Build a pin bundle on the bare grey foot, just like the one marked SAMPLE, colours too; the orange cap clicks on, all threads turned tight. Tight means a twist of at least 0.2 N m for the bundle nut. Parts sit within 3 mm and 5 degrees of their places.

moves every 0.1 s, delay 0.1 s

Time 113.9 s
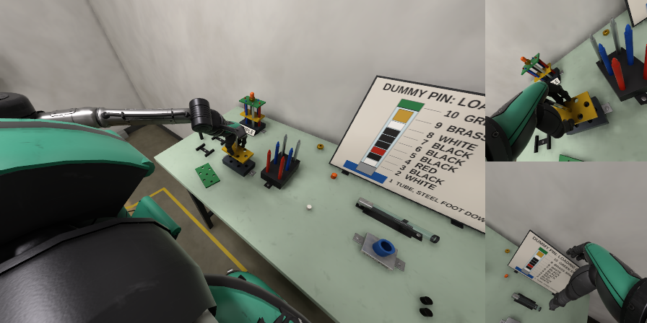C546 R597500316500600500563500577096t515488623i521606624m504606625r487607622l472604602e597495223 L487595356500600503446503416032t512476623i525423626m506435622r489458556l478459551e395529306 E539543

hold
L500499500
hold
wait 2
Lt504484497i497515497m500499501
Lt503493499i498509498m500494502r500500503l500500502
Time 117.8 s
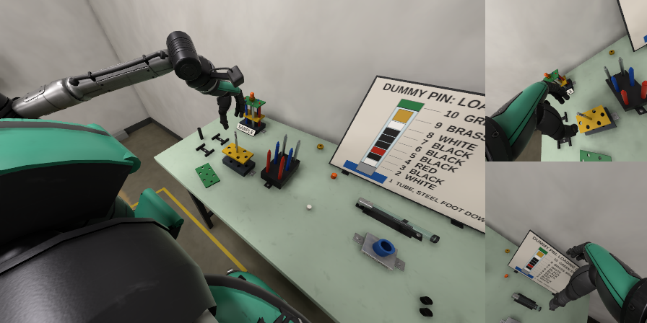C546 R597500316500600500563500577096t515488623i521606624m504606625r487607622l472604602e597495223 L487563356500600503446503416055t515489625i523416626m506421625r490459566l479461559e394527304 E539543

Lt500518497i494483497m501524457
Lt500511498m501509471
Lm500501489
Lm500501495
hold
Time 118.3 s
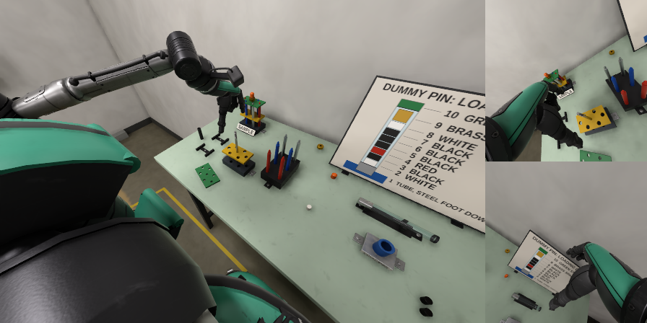C546 R597500316500600500563500577096t515488623i521606624m504606625r487607622l472604602e597495223 L487563356500600503446503416072t515512623i516394624m506456577r490459566l479461559e394527304 E539543

hold
hold
hold
L492499508t500491501i499512502
L483499518t500485501i499518502
L473500528499501500500t500485501i500517501
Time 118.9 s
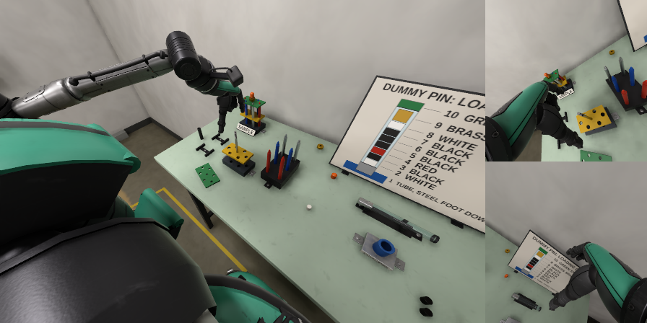C546 R597500316500600500563500577096t515488623i521606624m504606625r487607622l472604602e597495223 L486563357499600503446503416068t515510624i515397624m506457574r490459566l479461559e394527304 E539543

L466500535t500488500i500512500e493504491
L462499539499501500500t500488500i500512500
L461499540t500487500i500512500
L461500540499501500500t500488500i500512500
L461500540500502500500t500490500i500505500
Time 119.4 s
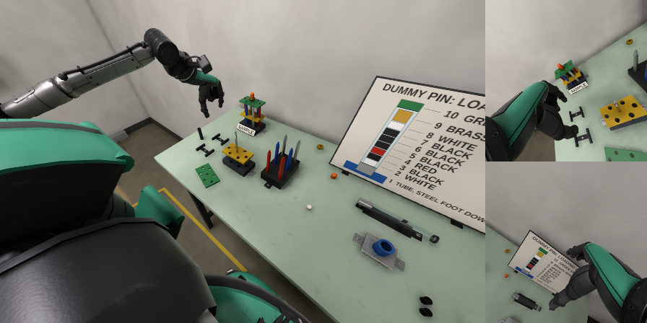C546 R597501316500600500563500577096t515488623i521606624m504606625r487607622l472604602e597495223 L469563376500600501445501417034t515488625i515422625m506457574r490459566l479461559e392528300 E539543

L461500540t500493500i500505500
L461501539500501500500t501498499i501506499r500500499
L466507534t500501500i500502500r500501500
L473516528500501500500t500498500i500502500
L481529519t500490499i500508499m500500498r500500498l500500499
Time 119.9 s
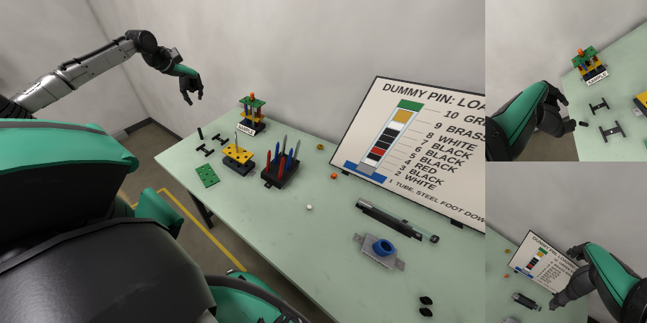C546 R597501316500600500563500577096t515488623i521606624m504606625r487607622l472604602e597495223 L449565397500600500442500418020t515479624i516431625m506457574r490460566l479461559e395527304 E539543

L489540511t500499500i500501500m500500501r500499500l500501500
L496547504t500501500i500498500
L499548501r500500501l500500501
L500539500
L500527499
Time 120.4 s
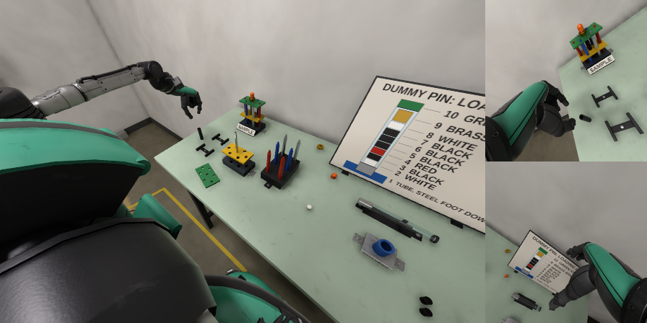C546 R597501316500600500563500577096t515488623i521606624m504606625r487607622l472604602e597495223 L443586402500600500442500419018t515476624i516431625m506457575r490459566l479461559e396528307 E539543

L500514499
hold
hold
hold
hold
L499505499
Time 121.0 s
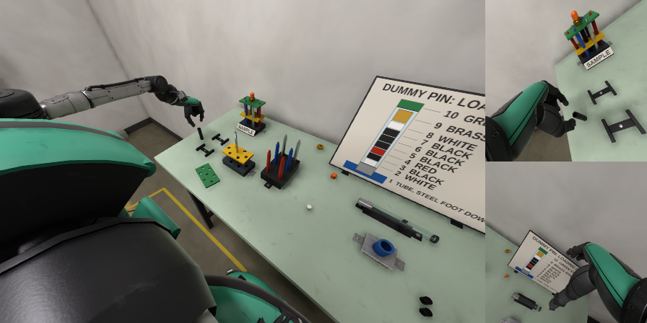C546 R597501316500600500563500577096t515488623i521606624m504606625r487607622l472604602e597495223 L443593402500600500442500419018t515477624i516430625m506457575r490460566l479461560e397528308 E539543

L499512499
L499517499
L500517500
L500515500
L500513500
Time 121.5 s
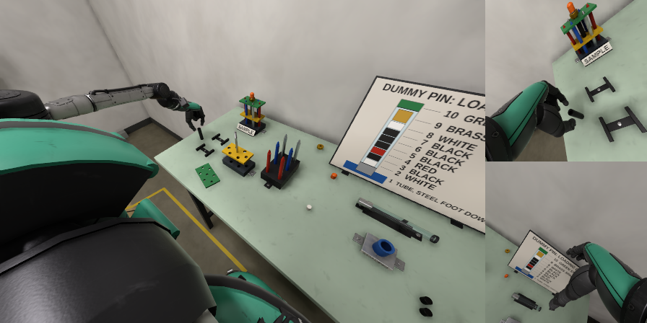C546 R597501316500600500563500577096t515488623i521606624m504606625r487607622l472604602e597495223 L443600402500600500442500419018t515477624i516430625m506457575r490460566l479461560e398529309 E539543

hold
L500502499
hold
hold
Lt500497500i499502500
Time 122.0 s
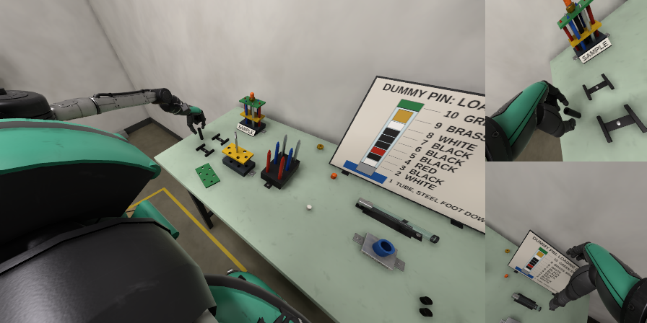C546 R597501316500600500563500577096t515488623i521606624m504606625r487607622l472604602e597495223 L443603402500600500442500419018t515477624i516430625m506457575r490460566l479461560e398529309 E539543

Lt500495500i499504500
hold
Lt500496500i500505500
Lt500496500i501505500
Li501505500
Lt500497500i501505500
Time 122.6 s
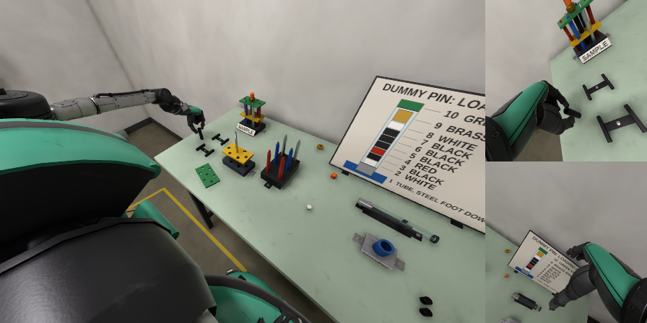C546 R597501316500600500563500577096t515488623i521606624m504606625r487607622l472604602e597495223 L443603402500600500442500419009t515471624i515436625m506457575r490460566l479461560e398529309 E539543

Lt500497500i500505500
Lt500496500i500505500
Lt500498500i500501500
Lt500495498i501506498m500500499l500500499
Lt501488496i502512495m500500497r500500497l500500497
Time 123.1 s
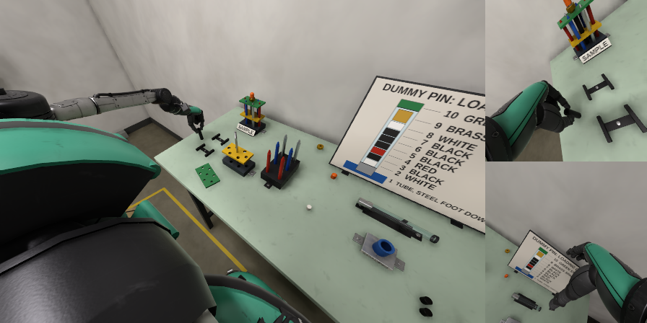C546 R597501316500600500563500577096t515488623i521606624m504606625r487607622l472604602e597495223 L443603402500600500442500419004t515468625i516440626m506457575r490460566l479461560e398529309 E539543

Lt502484494i503517493l501500497
Lm500500497r500500497
Lt502484495m500500497r500500497l501499498
Lm500500497l501499498
Lm500500497r500500497l500500498
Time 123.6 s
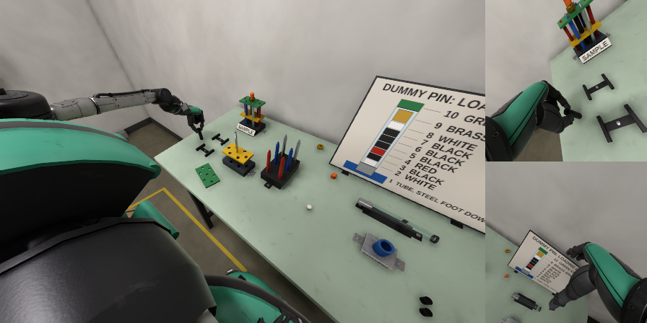C546 R597501316500600500563500577096t515488623i521606624m504606625r487607622l472604602e597495223 L443603402500600500442500419002t515466624i517442625m506457571r490460562l479461556e398529309 E539543

L500498500m500500497r500500497l500500498
L500489500
L500477500m500500497r500499497l500499498
L500463500
L500454499m500500497l500499498e494499494
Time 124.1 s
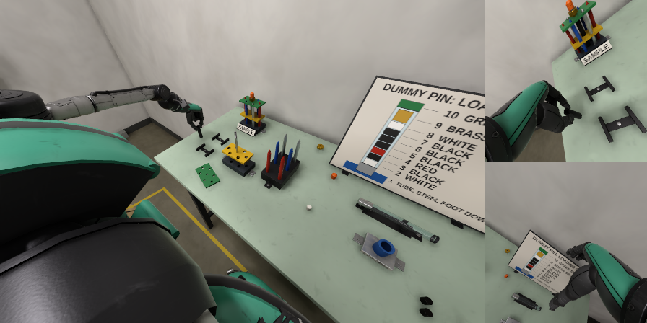C546 R597501316500600500563500577096t515488623i521606624m504606625r487607622l472604602e597495223 L443598402500600500442500419002t515466624i517442625m506456567r490460558l479460553e397529308 E539543

L500448499m500499498r499499499e495500495
L500447500e498499498
L500446500e501497501
L502449498m500499499r500498499l500499500e502498504
L508457492499499500500e501500501
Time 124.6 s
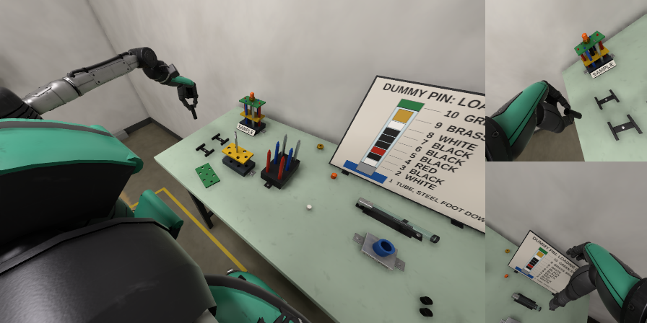C546 R597500316500600500563500577096t515488623i521606624m504606625r487607622l472604602e597495223 L443569402500600500442500418003t515466624i517442625m506455564r490458556l478459551e396527306 E539543

L516467484499497500500
L525481475500496500500
L533491468500495500500
L537497463500494500500
L538500462499493500500
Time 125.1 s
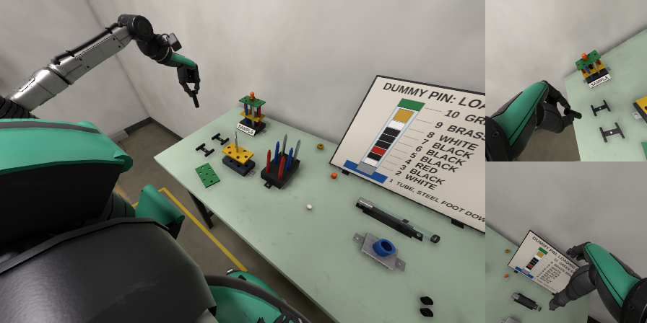C546 R597500316500600500563500577096t515488623i521606624m504606625r487607622l472604602e597494223 L453557392500600500447500415003t515466624i517442625m506455563r490457556l478458551e394527303 E539543

L539500462499493500500
L539500462499493500500
L539500462499494500500
L538500463500494499500
L537500464500494499500
